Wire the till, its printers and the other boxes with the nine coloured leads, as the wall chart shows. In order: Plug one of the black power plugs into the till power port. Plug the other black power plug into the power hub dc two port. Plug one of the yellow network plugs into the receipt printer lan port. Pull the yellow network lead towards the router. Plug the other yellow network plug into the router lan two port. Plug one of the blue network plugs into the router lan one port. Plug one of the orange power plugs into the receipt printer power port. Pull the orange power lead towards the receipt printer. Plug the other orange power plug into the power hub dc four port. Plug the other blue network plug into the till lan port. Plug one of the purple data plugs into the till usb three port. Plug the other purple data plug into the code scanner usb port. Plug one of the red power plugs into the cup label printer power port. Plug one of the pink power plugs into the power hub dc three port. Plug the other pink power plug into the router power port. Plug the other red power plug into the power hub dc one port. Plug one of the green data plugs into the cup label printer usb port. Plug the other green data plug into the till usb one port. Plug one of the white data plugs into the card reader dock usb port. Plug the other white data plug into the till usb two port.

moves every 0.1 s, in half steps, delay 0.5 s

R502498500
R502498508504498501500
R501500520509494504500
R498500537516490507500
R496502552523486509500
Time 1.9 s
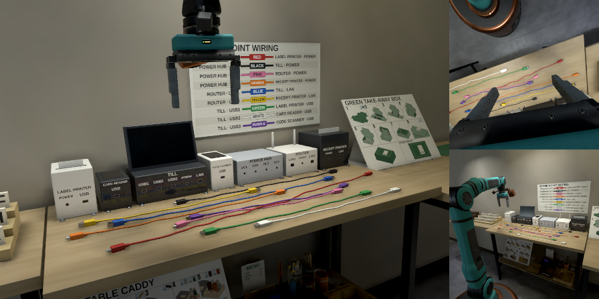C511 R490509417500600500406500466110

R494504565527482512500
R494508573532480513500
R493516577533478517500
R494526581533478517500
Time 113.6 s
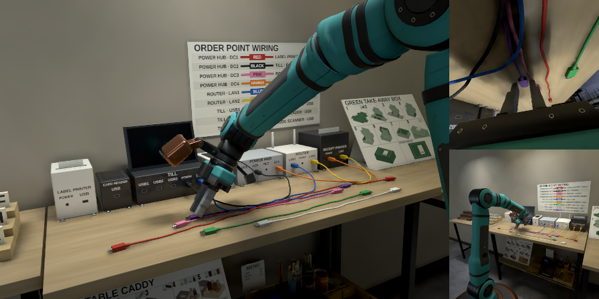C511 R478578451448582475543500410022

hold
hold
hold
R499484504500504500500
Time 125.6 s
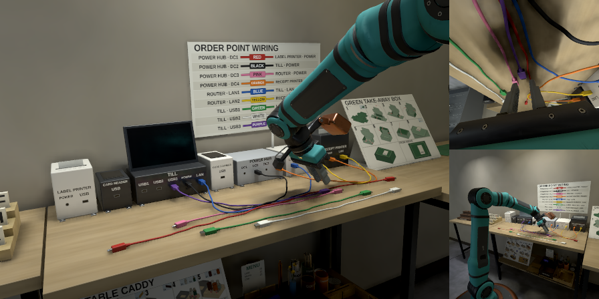C511 R569573490550582527452500588022

hold
R500500498500500500478
hold
hold
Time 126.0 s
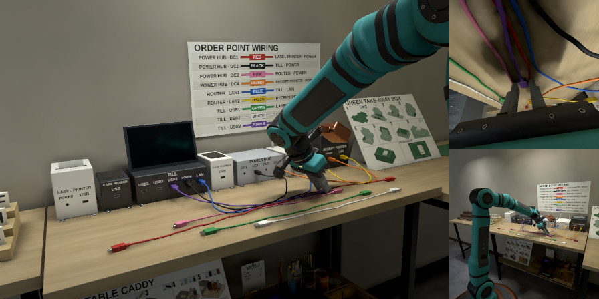C511 R569579490550582528452500588022

hold
hold
hold
R496484499500496500500
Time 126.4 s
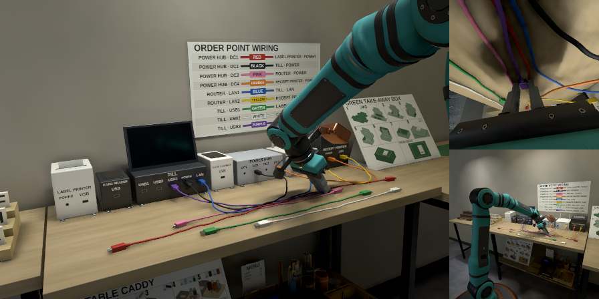C511 R569579490550582528452500588016

R489466498500490500500
R477442499500480500500
R465426498500472500500
R451426499500462500500
R438436500500456500500
R431458502500452500500
R424474501500452500500
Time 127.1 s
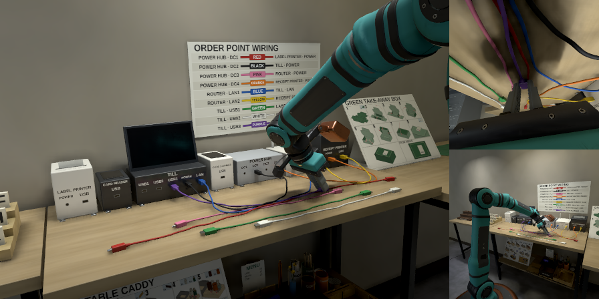C511 R568577490549582529449500586015

R422488500500452502500
R420492500500452502500
R420494500500452502500
R420494500502450501500
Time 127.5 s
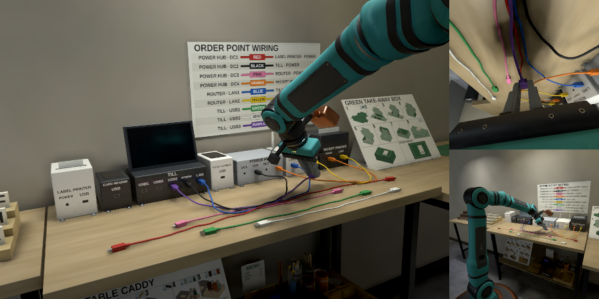C511 R560566490543582538433500574015

R418494500502450501500
R418494500500450502500
R420494500500452502500
R420496500500452500500
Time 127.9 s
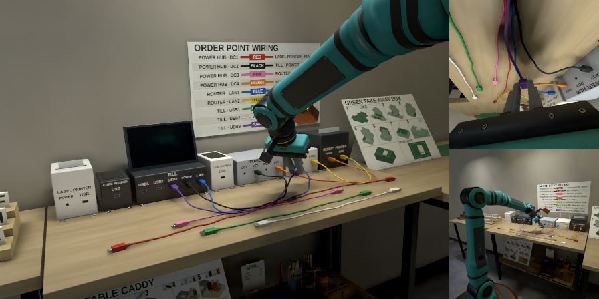C511 R548564491532582548416501554015

R420496498500452500500
R420496498500452500500
R420494500500452502500
R420496500500450502500
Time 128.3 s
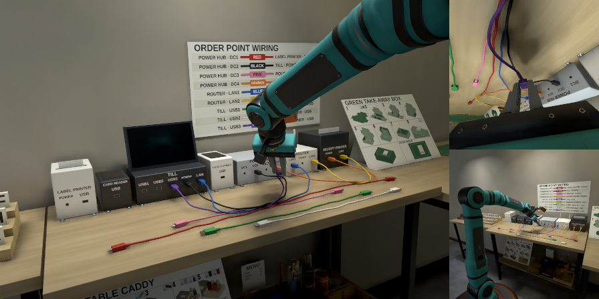C511 R535563491517582555405500530015

R421500504500450502500
R424508509500450502500
R430522518500452502500
R438532527500454502500
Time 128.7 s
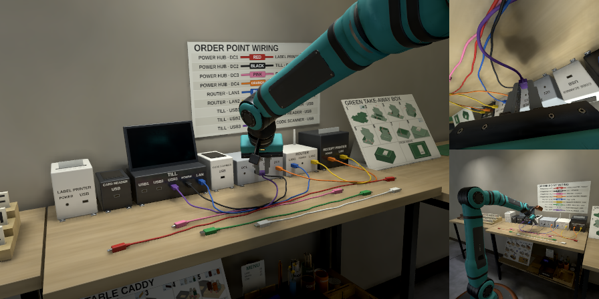C511 R522563491503582557400501504015

R448536533500462502500
R459530534500470502500
R471518527
R482508521500490500500
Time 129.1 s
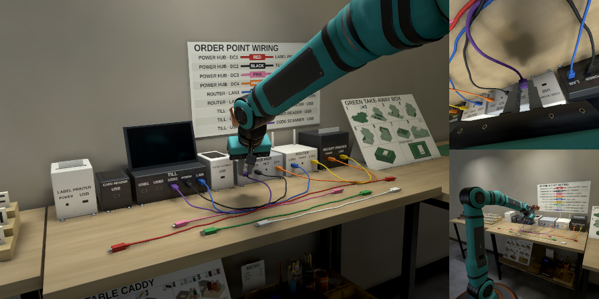C511 R510564492487582556403501477015

hold
hold
hold
hold
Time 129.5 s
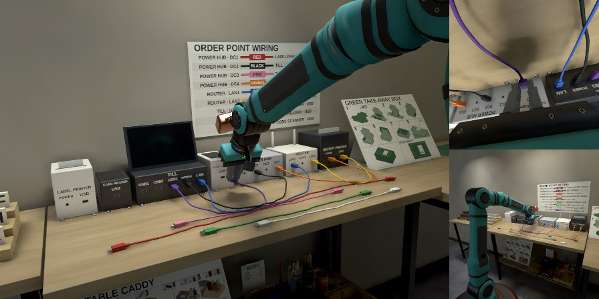C511 R501569497476582552409500458015

R496498509
R490498521498500500500
R486498528
R486498528
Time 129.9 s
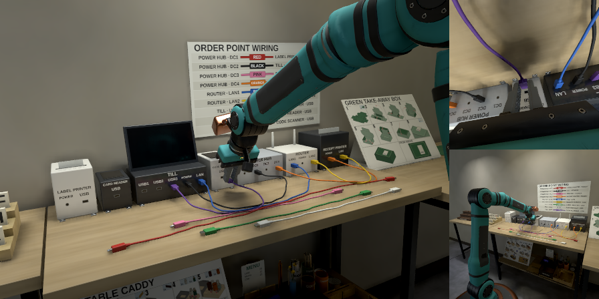C511 R499570499474582551411500455015

R485498526
R487498525
R489500523
R490500521
R490500519
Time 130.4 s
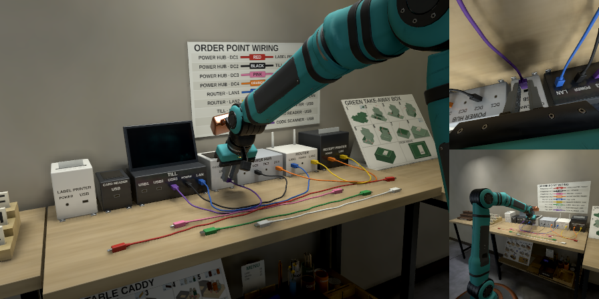C511 R498570502474582551411500455015

hold
hold
hold
R493502514
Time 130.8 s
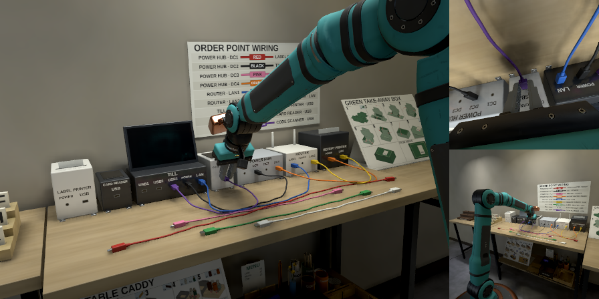C511 R496570505475583550411500455015

R491502516
hold
hold
hold
hold
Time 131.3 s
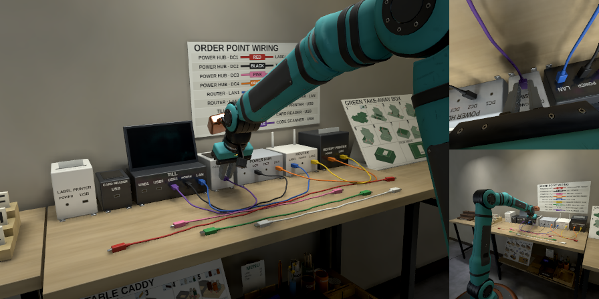C511 R496570505475584549411500455015

R490502519
hold
R490502521
hold
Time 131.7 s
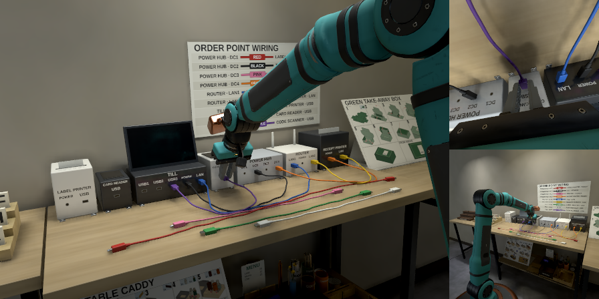C511 R496570506476584548411500455015

hold
hold
hold
R494500510
R497498505
